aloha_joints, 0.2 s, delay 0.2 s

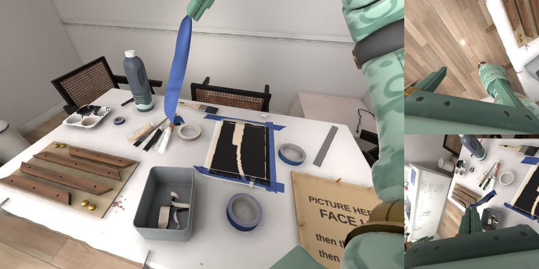R joints 119 51 -56 102 140 -115 107, 515 -205 1229, 48 43 -77, -5 -86 -51, 1. L joints 20 136 -6 110 163 -94 38, 386 432 1091, 0 0 -100, 0 -100 0, 110. Torso joints 233. Base. Head -29 44. Camera 185 -39 1271, 63 -35 -69, -48 -88 0
[0.349, 2.371, -0.102, 1.921, 2.841, -1.648, 0.670, 1.00, 2.079, 0.888, -0.978, 1.777, 2.435, -2.005, 1.867, 0.01, 0.233, 0.000, 0.000, 0.000, -0.498, 0.764]

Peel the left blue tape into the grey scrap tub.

[0.349, 2.370, -0.103, 1.921, 2.840, -1.648, 0.670, 1.00, 2.090, 0.810, -0.920, 1.926, 2.512, -1.899, 1.982, 0.00, 0.233, 0.000, 0.000, 0.000, -0.499, 0.764]
